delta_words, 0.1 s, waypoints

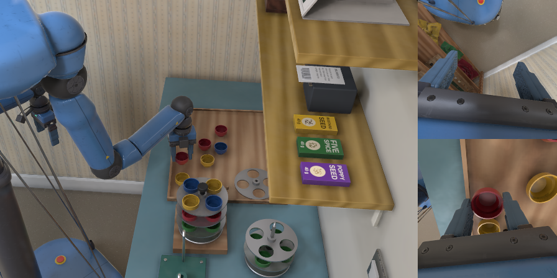R -46 1181 1269, 0 100 0, 98 0 21, 50. L -551 1179 1357, 1 100 0, -70 0 72, 94. Base. Camera 2085, 3 65 76, 100 -5 0

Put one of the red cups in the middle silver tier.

R right 34 up 18 near 30 tipaway 0 close 8 L right 0 tipaway 0 B500500500
